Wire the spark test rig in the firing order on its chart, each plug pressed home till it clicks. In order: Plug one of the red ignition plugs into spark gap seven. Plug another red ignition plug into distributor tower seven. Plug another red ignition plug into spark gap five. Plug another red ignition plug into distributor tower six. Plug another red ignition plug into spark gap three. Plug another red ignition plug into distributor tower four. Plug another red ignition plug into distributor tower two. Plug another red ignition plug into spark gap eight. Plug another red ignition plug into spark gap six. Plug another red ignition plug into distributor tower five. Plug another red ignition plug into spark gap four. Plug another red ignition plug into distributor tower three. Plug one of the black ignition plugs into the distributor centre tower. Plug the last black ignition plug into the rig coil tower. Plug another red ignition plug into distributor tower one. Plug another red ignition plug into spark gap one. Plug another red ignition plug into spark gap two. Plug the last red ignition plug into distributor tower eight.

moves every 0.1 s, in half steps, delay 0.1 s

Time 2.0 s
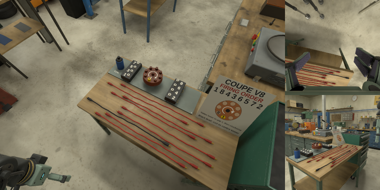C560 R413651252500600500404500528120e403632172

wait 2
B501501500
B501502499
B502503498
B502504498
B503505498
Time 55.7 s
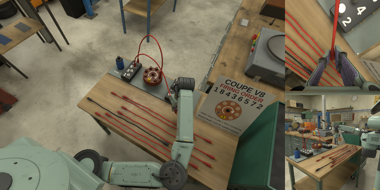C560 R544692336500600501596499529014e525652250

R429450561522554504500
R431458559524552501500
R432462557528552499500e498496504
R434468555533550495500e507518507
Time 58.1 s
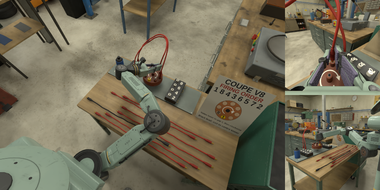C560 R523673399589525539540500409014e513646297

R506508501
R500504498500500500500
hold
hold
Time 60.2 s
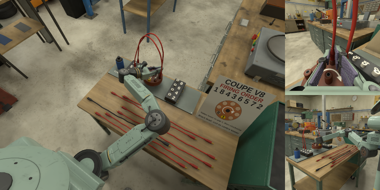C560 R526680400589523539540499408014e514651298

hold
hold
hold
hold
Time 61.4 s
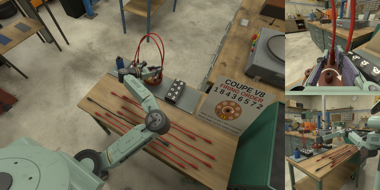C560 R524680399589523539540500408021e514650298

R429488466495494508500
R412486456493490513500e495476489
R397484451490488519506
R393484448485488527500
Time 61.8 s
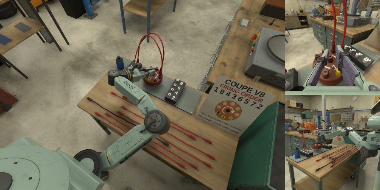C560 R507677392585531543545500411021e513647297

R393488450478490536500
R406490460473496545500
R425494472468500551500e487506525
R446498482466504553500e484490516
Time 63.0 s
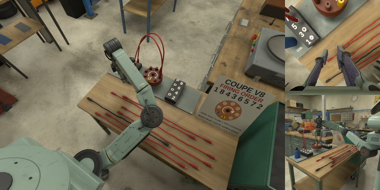C560 R469677379506600502530500405027e508646304

R455526487495548532500
R455528485497554524500
R455530485498560516500
R457532487501560510500
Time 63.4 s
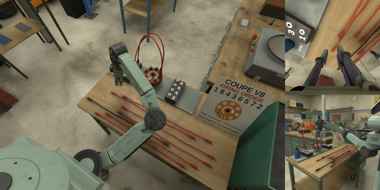C560 R460682377485599501494500400027e511652303

R457536487501562506500
R459544488502558504500e510500483
R463558488502552504500
R475558491502534504500
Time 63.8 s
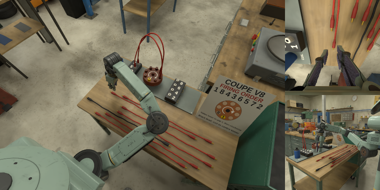C560 R450691374483598510452500412027e514651299

R490548497502516502500
R498534500
R500522500
R500510500
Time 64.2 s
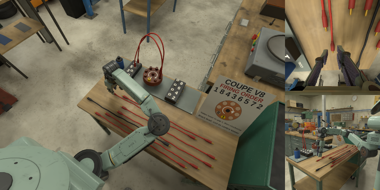C560 R448700374483598512442500418027e515653297

hold
hold
R500502500
R502518498498496500500
R504536498498494500500
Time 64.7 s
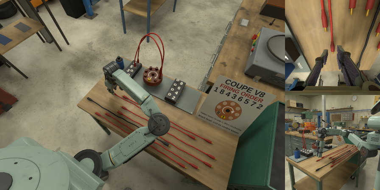C560 R448701374483598512442500418027e516654297

R504544500500494500500
R504542498500494500500
R502528498
R500516500500498500473
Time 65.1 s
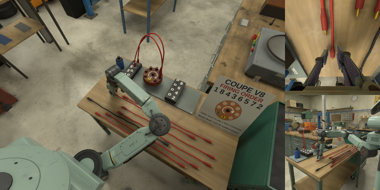C560 R449709374482598511446500416027e517658298

R500506500
hold
hold
hold
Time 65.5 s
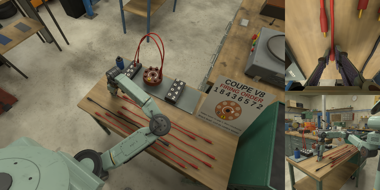C560 R449711373482598510447500415014e517659298

hold
hold
hold
R500480500
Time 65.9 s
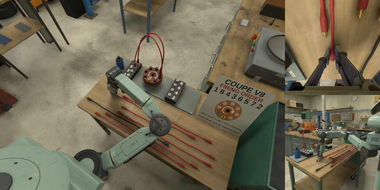C560 R449711373482598511447500415014e517659298

R500456502500498498500e494486503
R501428506498490496500
R505418511495478491500
R508426515494462485500
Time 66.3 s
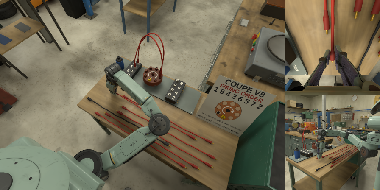C560 R449703374483598510449500414014e516656298

R510444519492450479500
R510460523495446475500
R510468523497446475500
R512472521499444476500
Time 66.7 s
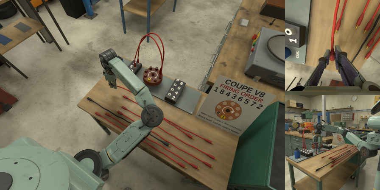C560 R451690378494600501480500402014e507649306

R512476521501446474500
R512476521505446472500
R512478519509446473500
R512480519511448471500e490484499
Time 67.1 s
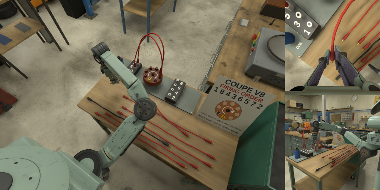C560 R454684382513599502521499402014e500644312

R512480521515450469500e495484493
R514482522520454466500e502480484
R516484520524460464500e510484479
R516488518530464463500e520506484
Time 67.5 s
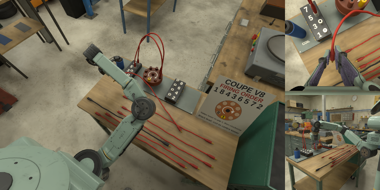C560 R457680387531593520554500416014e499640310

R514492520534468463500e524512482
R516496522538474462500e526518485
R516498522542480462500e523520488
R519504526544484465500e521518488
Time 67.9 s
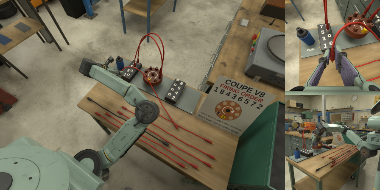C560 R460678391547573549573499431014e503642307

R525508533546486465500e523532494
R534510544544488468500e522538498
R540514557539490472500
R545518563528494479500
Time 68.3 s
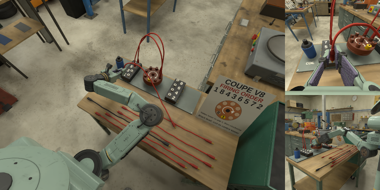C560 R466679398556540573579500439014e508648305

R544522561515498490500
R535526548509500495500
R523526531
R510518515502500498500
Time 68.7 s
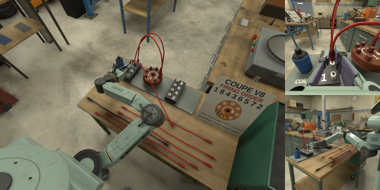C560 R475684410558523578581499441014e509653307

R505508507
hold
hold
hold
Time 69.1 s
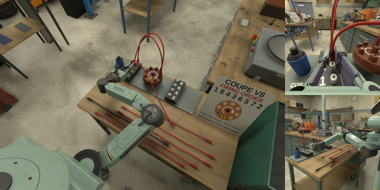C560 R476686412558522579581499441014e509655308

hold
hold
hold
hold
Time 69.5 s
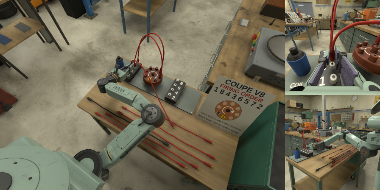C560 R476686412558522579581500441014e510655308

R500506500502500498500
R500512498504500498500
R500514498
R500512500
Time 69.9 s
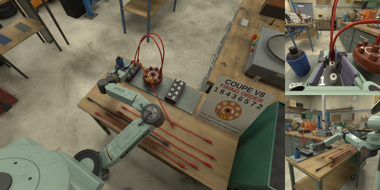C560 R476688412558520579581500441014e510655308

R500514500
R500516500e495504506
R502522500e498504504
R502524502
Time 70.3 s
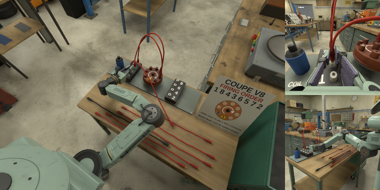C560 R476690411558519579581500441014e510657309

R502524502
R502526502
R502520502
R502506502
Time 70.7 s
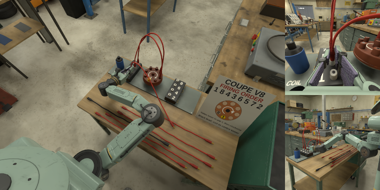C560 R476692411558518579581500441014e509658309

R502500502
R502496500
R502496500500500500500
hold
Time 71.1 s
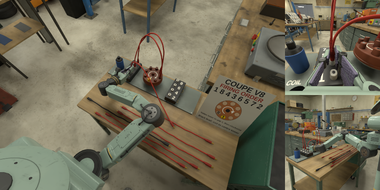C560 R476692412558520579581500441014e510657309

hold
R500496500500500500510
R500496500500500500507
hold
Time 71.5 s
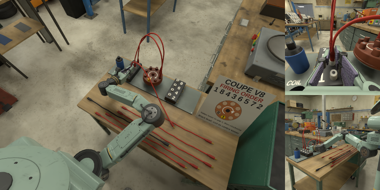C560 R476691412558520579581500441018e510657309

hold
R495500491
R483494474
R467488454496500504500
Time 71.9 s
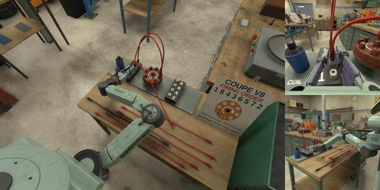C560 R475691410558520579581500441021e510657309

R455482435485500510500e499478490
R465472416472496519500e516468460
R489464398461488524500e547472415
R529462397459480524506e570494375
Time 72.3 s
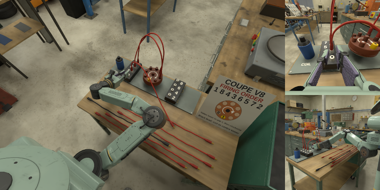C560 R467686395553536577582500443021e511653304

R565460400462474520500e580516340
R586462409466472516500e568536332
R596462412468470515500e551550341
R600468412466468512500e533554361
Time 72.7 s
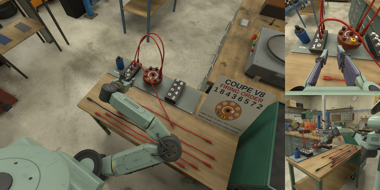C560 R481678374532562571591500459027e525655274

R600476414465466510500e518550387
R602488414463464508500e509548414
R600498416459460508500e504536442
R599510418455456503500e502524464
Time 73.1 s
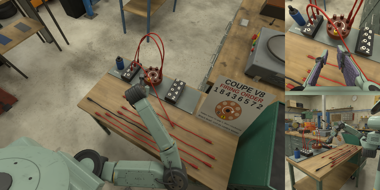C560 R501674355510581558599499484027e529666249

R593518421456456499500e498504478
R591528423456454497500e491470471
R587536425456454493500e482436466
R582540428457456487500e477424471
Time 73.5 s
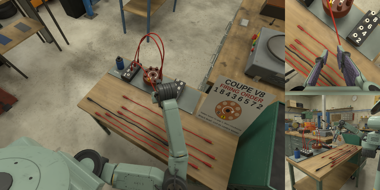C560 R520679338494595531599500517027e528667242

R582544430457456485500e478432484
R578554434462458484500e483452488
R567566439468462482500e493484489
R547564457477472486500
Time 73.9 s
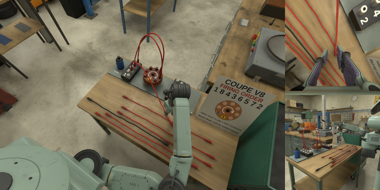C560 R536689323499600501588501547027e524654237

R522552480
R504536496
R500522502500500498500
R500512502
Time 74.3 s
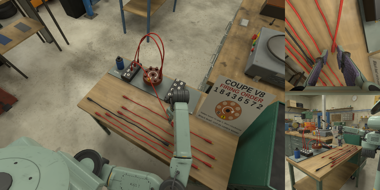C560 R541699319503600494584500555027e524656235

hold
hold
hold
R500516504494510497500
R501532506491518493500
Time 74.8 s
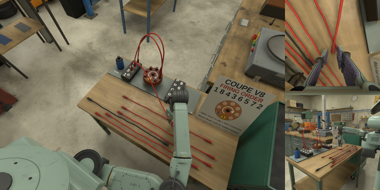C560 R541700319504600494584500555027e525657235

R501544506491516493500
R500546502494510497500
R500532500
R500516500500500500473
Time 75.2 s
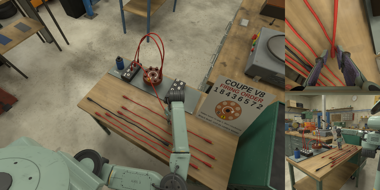C560 R541709320506599487589500546027e526658239

R500506500
hold
hold
hold
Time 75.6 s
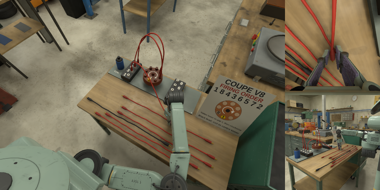C560 R541711320506599487589500546016e526659239

hold
hold
hold
hold
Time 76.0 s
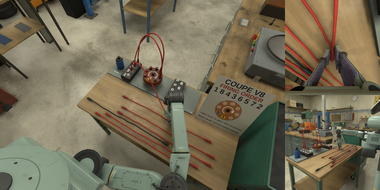C560 R541711320506599487589500546014e526659239

R500478500
R498454502502502500500
R491424511506510503500
R481410524512518505500
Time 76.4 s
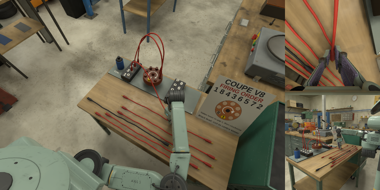C560 R541706320506599488589500545014e525657239

R467414543521530508500
R456430558529542511500
R449444565535548510500
R447454567538548506500
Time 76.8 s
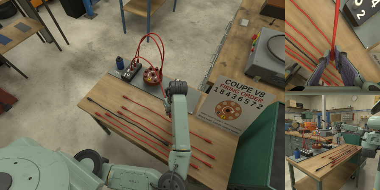C560 R534689329500600502597500525014e524651241

R445460564540546504500
R442462568542546503500
R442466568545542497500e505514494
R440466572547538493500e506514501
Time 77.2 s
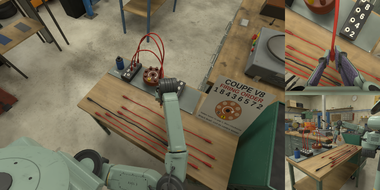C560 R523679343504595530599500490014e522648239

R438470576551534489500e501502506
R434472575552530485500e506504523
R433474579552524481500e506500539
R439478584553520478500e508504561
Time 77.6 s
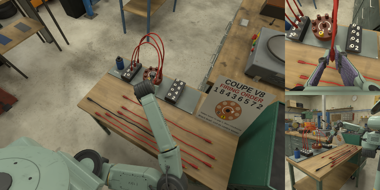C560 R510673360523578558593499464014e523649242

R448482589551518477500e509512585
R461486598549516477500e503508601
R485494601540512480500e496504596
R506502595528506485500
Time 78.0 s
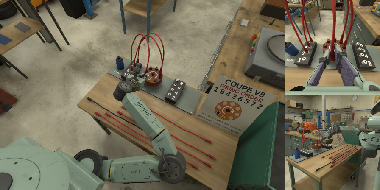C560 R500669379543548576587500451014e525650259

R525508585517502490500
R538514577511502493500
R541514569509502495500e500522538
R538516560507500495500
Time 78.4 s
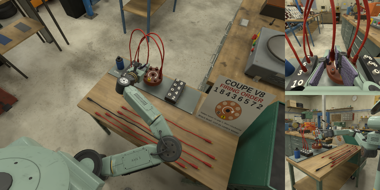C560 R504670398549533581585500448014e524654273

R531520546
R523526531
R512520517500500498500
hold
